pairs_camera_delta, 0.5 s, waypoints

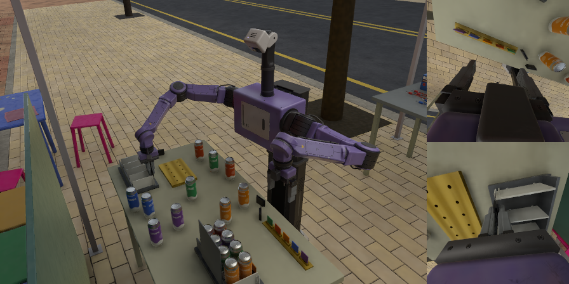R -321 151 1753, 6 87 49, -89 27 -37, 10. L 260 192 1309, 6 87 49, -59 -36 72, 94. Base. Camera 1057, -6 -87 -49

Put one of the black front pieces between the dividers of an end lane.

R: position x=+1 y=+32 z=+19 rotation rx=+0.1 ry=+0.5 rz=+0.3 grip=-10 | L: position x=+0 y=+0 z=+0 | base forward=+0 left=+0 turn_left=+0.0
